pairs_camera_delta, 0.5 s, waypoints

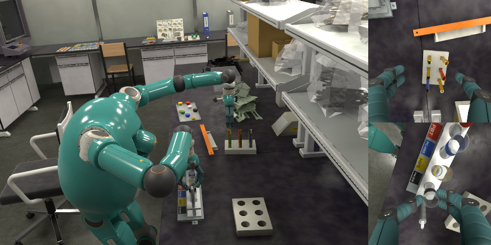R 29 251 1290, 13 89 44, 88 -31 36, 24, tips 0 -20 144, 12 21 146, -12 21 146. L 239 -15 1689, 9 91 41, 11 -42 90, 101, tips 0 60 146, 12 -58 147, -12 -58 147. Base. Camera 1702, -8 -91 -42

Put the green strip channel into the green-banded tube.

R: position x=-8 y=-33 z=-97 rotation rx=-0.9 ry=+0.0 rz=+0.3 grip=+17 thumb thumb_x=+0 thumb_y=-9 thumb_z=+1 index index_x=+0 index_y=+8 index_z=+0 middle middle_x=+0 middle_y=+8 middle_z=+1 | L: position x=+2 y=+25 z=+13 rotation rx=+0.5 ry=+0.3 rz=+0.5 grip=-32 thumb thumb_x=+0 thumb_y=-13 thumb_z=+0 index index_x=+0 index_y=+21 index_z=+0 middle middle_x=+0 middle_y=+21 middle_z=+0 | base forward=+0 left=+0 turn_left=+0.0
